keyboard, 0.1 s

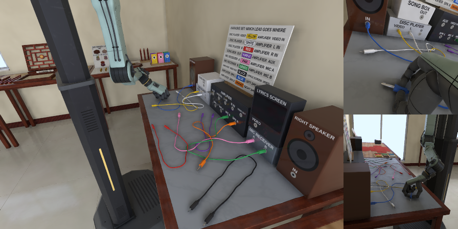R -98 514 1169, 10 95 28, 94 0 -33, 0, tips 22 41 127, 26 68 129, 8 54 76, -13 51 68. Base. Camera 1310, -3 49 87, 100 6 0

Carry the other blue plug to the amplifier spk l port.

> d2 r10 s2 x1
